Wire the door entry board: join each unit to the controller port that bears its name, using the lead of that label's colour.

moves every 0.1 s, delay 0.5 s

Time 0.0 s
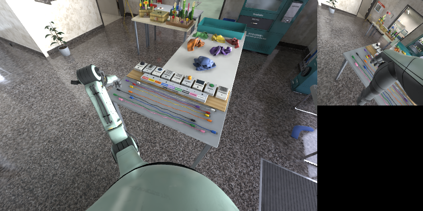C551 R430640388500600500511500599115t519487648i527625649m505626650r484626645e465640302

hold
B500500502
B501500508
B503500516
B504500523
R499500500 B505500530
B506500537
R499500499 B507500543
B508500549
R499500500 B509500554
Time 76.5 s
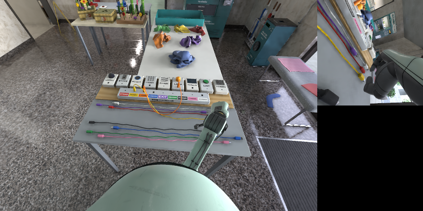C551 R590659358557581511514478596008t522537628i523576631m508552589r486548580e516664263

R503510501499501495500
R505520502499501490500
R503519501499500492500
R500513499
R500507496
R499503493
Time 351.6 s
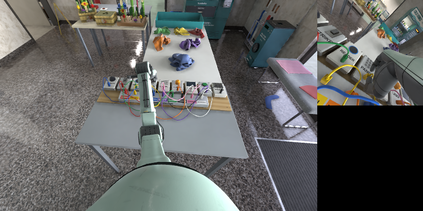C551 R486660426513599501509498600009t523536629i523577631m508552589r487548580e491635316

R479460482506499501500
R475472471506499501500
R472484462506500501500
R472493457506500501500
R473501455506499501500
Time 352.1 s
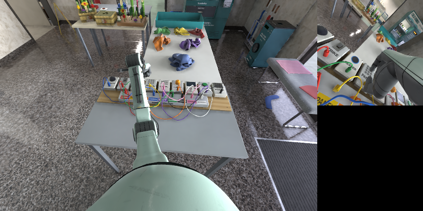C551 R475642424512599504509495599009t523536629i523577631m508552589r487548580e484630319

R474506454506499501500
R475509453506500501500
R476510454506500501500
R476511454506499501500
R476512454506499501500
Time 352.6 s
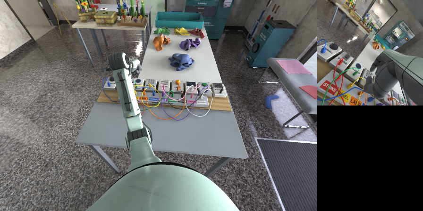C551 R460630406510598518508482598009t523536629i523577631m508552589r487548580e477641306

R476512454507500501500
R476512454507500501500
R476513453506499501500
R476512455506499501500
R478511459506499501500
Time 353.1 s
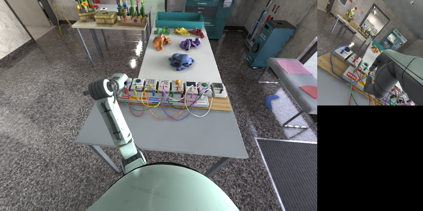C551 R446634381507595531508469595009t523536629i523577631m508552589r487548580e475654283

R481510464505499501500
R486508473503500500500
R491506483502500500500
R495504491
R498502496
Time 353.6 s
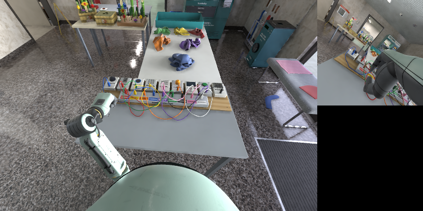C551 R433640357505590544508456589009t523536629i523577631m508552589r487548580e479662262

R499501499
hold
hold
hold
hold
